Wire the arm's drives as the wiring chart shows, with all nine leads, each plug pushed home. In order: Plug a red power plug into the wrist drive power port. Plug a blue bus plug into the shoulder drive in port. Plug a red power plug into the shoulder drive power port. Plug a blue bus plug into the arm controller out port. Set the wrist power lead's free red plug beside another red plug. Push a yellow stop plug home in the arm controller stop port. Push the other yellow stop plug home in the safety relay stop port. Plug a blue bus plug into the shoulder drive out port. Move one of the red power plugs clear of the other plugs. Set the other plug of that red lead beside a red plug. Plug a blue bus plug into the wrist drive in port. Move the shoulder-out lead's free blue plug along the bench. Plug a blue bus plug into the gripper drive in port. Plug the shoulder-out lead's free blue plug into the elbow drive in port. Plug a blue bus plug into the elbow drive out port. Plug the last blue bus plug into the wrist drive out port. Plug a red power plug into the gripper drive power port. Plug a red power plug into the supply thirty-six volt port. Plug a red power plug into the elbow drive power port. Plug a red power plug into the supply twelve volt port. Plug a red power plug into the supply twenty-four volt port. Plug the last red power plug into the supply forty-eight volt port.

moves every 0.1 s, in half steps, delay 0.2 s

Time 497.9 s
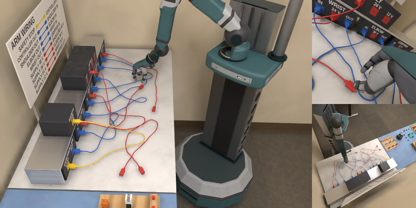C542 R479739571494599488410500544013t515527624i515566625m507544574e528600563

R502532497t500503499i500496499m499500500
R500518500t501510497i502490497m500500498
Rt500506499i500495499m500500497
Rt500508498i501492498
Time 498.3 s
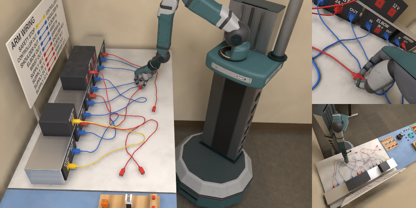C542 R480747569494599487410500544005t516532623i516560624m506544573e523608563

Rt500509498m500500497
Rt500506499i501496499m500500497
Rt500504499i501497499m500500497
Rt499503500i500498500m500500497
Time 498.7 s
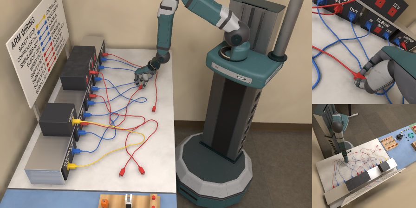C542 R480747569494599487410500544004t516532623i516559624m507544569e523608564

Rt500502500i500499500m500500497
Rt499502500
Rt500503500
R501502498503496500500
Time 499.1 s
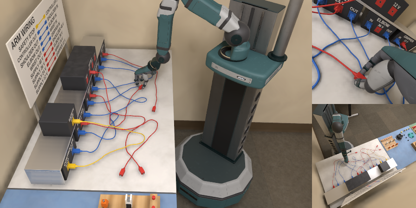C542 R480747569494599487410500544005t516532624i516560624m507544566e523608564

R503500492511482496500m500500501
R506500485520468493500m500500502
R507500480525460494500t499502499
R507502480528458493500
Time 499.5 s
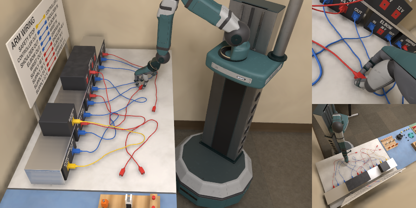C542 R481747569497600492407500537005t516532624i516560625m507544566e523608563

R507502480526456495500m500500501
R510504480528458496500
R509504482528458499500
R508506483529460502500
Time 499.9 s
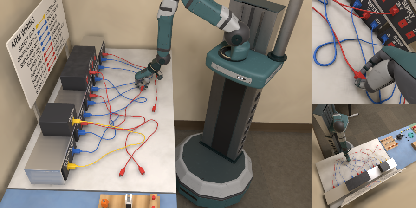C542 R483748566500599512400499506005t515532624i516561625m507544567e522608560

R507508488529462504500
R506508492531462506500
R505510494531464508500
R505512494532466511500
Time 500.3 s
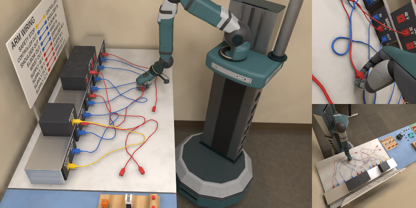C542 R484748564491594532403499476005t515533623i516561625m507544567e521609557

R506512495533468512500
R506512495534470515500
R506512495534472518500t501501500
R506512495531476518500
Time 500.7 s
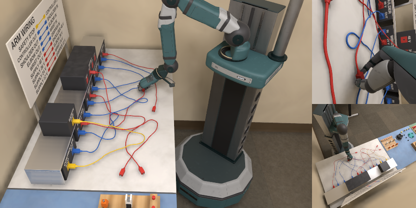C542 R484748563473583549412499453005t514532623i516561625m507544567e518614555

R502510497519486512500
R501508498508494503500
hold
hold
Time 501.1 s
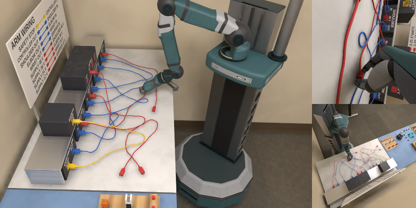C542 R485749563456569558420499440006t514532624i516560624m507544567e514622554

Rt502505499i501495499m500500501
R502504501t503515495i502486495
R500492510498504499500t504526490i504475490m500500499
R500478520498506499500t505530487i506471486m500500497
R499466524498506499500t504526489i504474488
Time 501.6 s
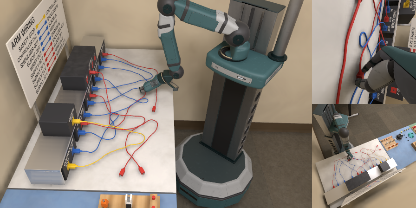C542 R485749563456569558420500440003t515534623i516560624m507544568e514623554

R500466523500506500500t504519493i501481492m500500497
R500480513t503512496i501489496m500500497
Rm500501498
Ri501488496
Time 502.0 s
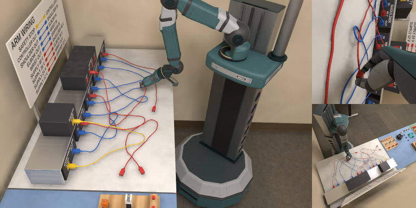C542 R485743568459569560418500443003t515534624i517559625m507544564e517616556

hold
hold
hold
hold
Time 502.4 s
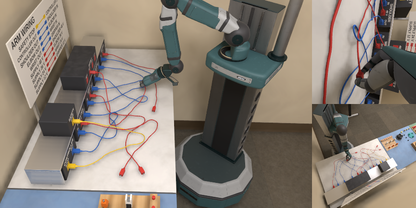C542 R485742568459569560417500444004t516533623i516559625m507545563e517615557

hold
R498500519508498493500
R495500536515496486500
R494500545516496485500
R495500546515496484500t502514496i503485495
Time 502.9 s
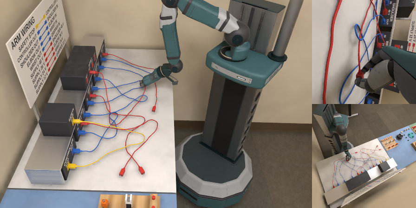C542 R484742570461568562418505443004t516533623i516560625m507545563e518615558

R495500546516494482500
R495498546516494482500
R495498546515494484500t502516495i502484494
R495500546513494482500t502517494i502482493
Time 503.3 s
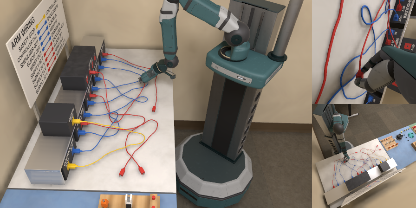C542 R483742580466564569422522441004t516533624i517559625m507545563e521611563

R495500546513492482500t502519493i503481492
R495500546513492482500i503481492
R498500546512490481500
R497500545510490483500
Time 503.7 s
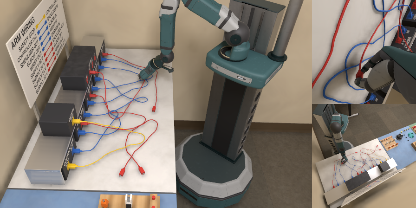C542 R482742590470561573429537440003t516534624i518559625m507545563e523609567

R496500542509492484500
R498500536507494488500
R499498522505496494500
R501498508502498497500
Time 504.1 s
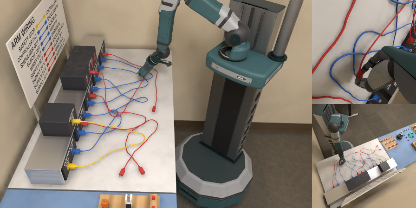C542 R481742599472559576438550439003t516534624i517559625m507545563e526608571

hold
R499500502
hold
hold
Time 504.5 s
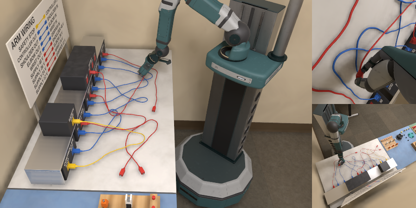C542 R481742601473558577440552439003t516534624i517559625m507545563e526607572

hold
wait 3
R481504496500498500500
R459508495500496500500
R450510493500494500500
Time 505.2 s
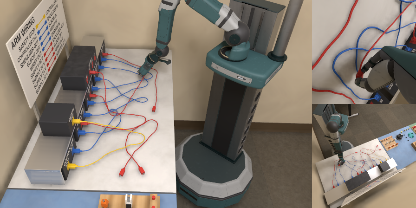C542 R481742601473558577440552439003t516534624i517559625m507545563e526608573

R452508491500494500500
R453506490500494500500
R452506487500494500500
R452506484500494500500
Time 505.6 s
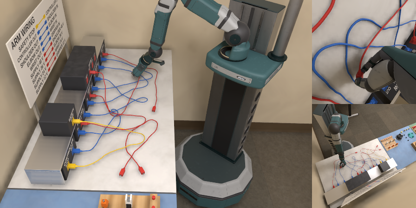C542 R471744600470558575443552437003t516534624i517559625m507545563e524611571

R453506483500494500500t504518494
R453506480500494500500
R453504480500494500500
R459504482500494500500
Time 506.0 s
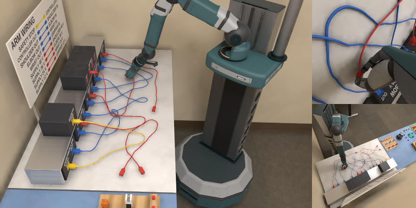C542 R460745597466558574446552434003t516534624i517559625m507545563e521614568

R469502484
R483500490
R494500495500498500500
hold
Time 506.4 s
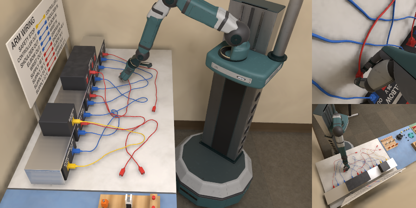C542 R453746593464559573448552432004t517533624i517559625m507545563e518617566

hold
R486502499
R470504500500498503500
R466504499
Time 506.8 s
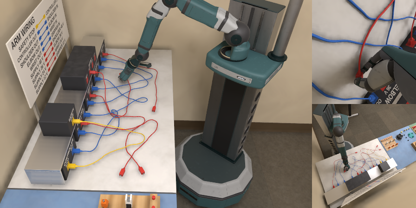C542 R452746593464558573448552432004t517533624i517559625m507545563e518618565

R470502500
R483502500500498500500
hold
R498500499
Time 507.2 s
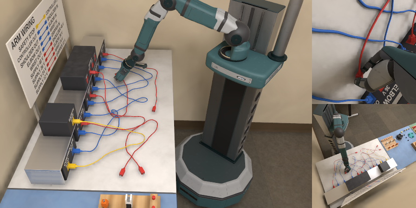C542 R445747593462558572448552432004t517533624i517559625m507545563e517621565

Rt502516494i501485494m500500499
Rt502514495i501487495
Rt502511497i501490497
Rt500504499i501496499m500500501
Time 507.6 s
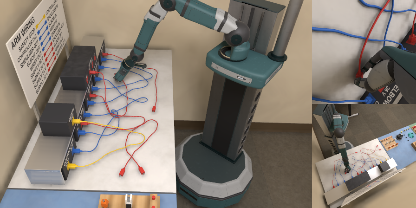C542 R445747593462558572449552432004t517533624i516559625m507545563e516621565

Rt500499500i501501500m500500501
Rt500497500i501503500
Rt500496500i501505500
Rt499493500i499509500m500499505
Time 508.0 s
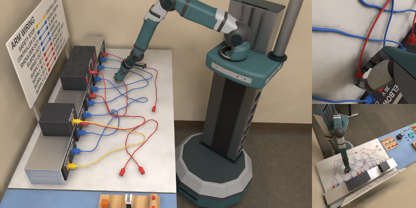C542 R445747593462558572449552432006t517531624i517560625m507545563e516621565

Ri498511501m500499506
Rt499496500i498512501m499500506
Rt499499500i498512501m499500506
Ri498511501m499500505
